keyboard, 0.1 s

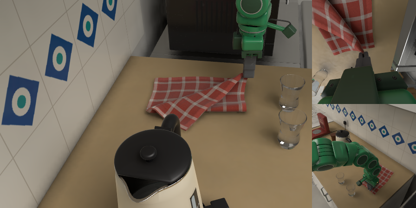R 196 564 789, -1 100 -1, 16 1 99, 4. Camera 616, -6 63 77, 100 10 0

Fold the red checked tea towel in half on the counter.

> f2 w4 x4
